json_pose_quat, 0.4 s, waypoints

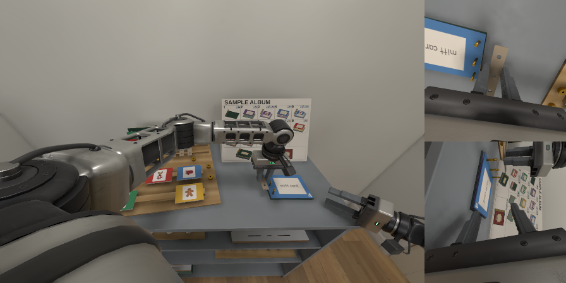R 567 -100 66, 13 97 -21, -17 23 96, 56. L 501 114 67, -1 1 -100, -63 78 1, 21. Base. Camera 109 53 504, 63 49 -60, 62 -79 0
{"right": {"position": [0.567, -0.100, 0.066], "rotation": [0.102, -0.027, 0.777, 0.621], "gripper": 0.056}, "left": {"position": [0.501, 0.114, 0.067], "rotation": [0.001, 0.332, -0.943, -0.006], "gripper": 0.021}, "base": [0.000, 0.000, 0.000]}

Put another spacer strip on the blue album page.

{"right": {"rotation": [0.103, -0.027, 0.777, 0.621]}, "left": {"position": [0.504, 0.102, 0.067], "rotation": [-0.001, 0.327, -0.945, -0.002], "gripper": 0.018}}
